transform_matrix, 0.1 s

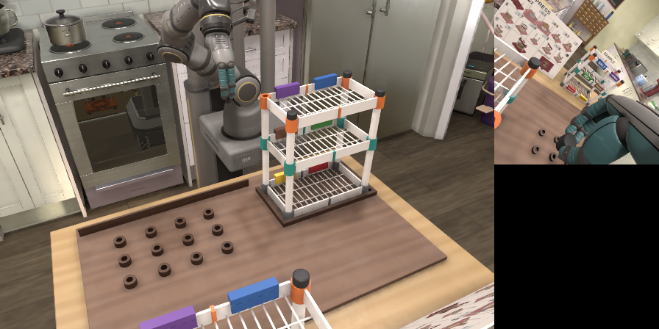R 432 -194 313, 0 -1 -100, 94 -34 0, 13, tips 13 25 104, 20 51 105, 5 50 106. Base. Camera 1145 -474 663, -75 33 -57, 43 90 -3
matrix: 0.338 0.941 0.002 0.432 0.941 -0.338 -0.005 -0.194 -0.004 0.004 -1.000 0.313; gripper: 0.013; thumb: 0.013 0.025 0.104; index: 0.020 0.051 0.105; middle: 0.005 0.050 0.106
base: 0.000 0.000 0.000

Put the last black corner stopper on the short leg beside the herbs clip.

matrix: 0.280 0.960 0.000 0.432 0.960 -0.280 -0.001 -0.133 -0.001 0.001 -1.000 0.332; gripper: 0.000; thumb: 0.013 0.036 0.101; index: 0.020 0.047 0.104; middle: 0.005 0.044 0.103
